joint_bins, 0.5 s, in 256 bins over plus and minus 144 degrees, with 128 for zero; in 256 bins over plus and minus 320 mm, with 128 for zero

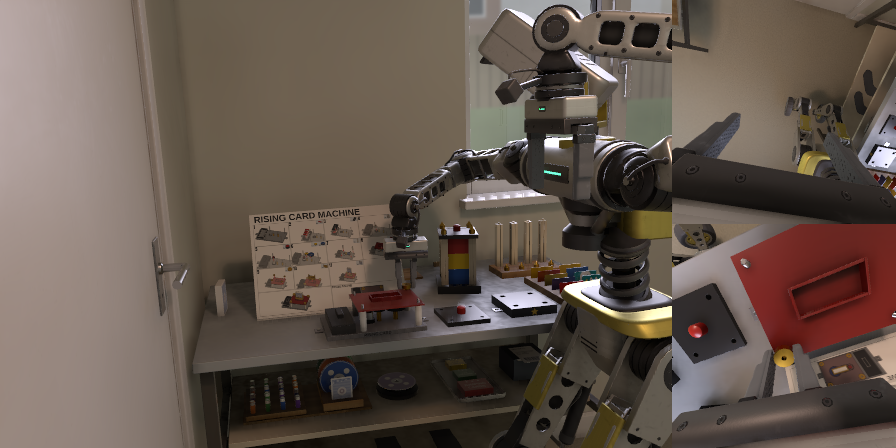R joints 44 83 -63 122 -105 76 -44, 323 -355 846, 0 0 -100, 99 -12 0, 24. L joints 7 120 28 120 -45 101 -139, 269 301 1179, 0 0 -100, 0 -100 0, 110. Torso joints 405. Base. Camera 683 1042 1293, -13 -97 -19, -99 14 -6

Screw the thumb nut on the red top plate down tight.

126 128 130 128 128 128 184 0 128 128 128 128 128 128 128 255 128 128 128 128
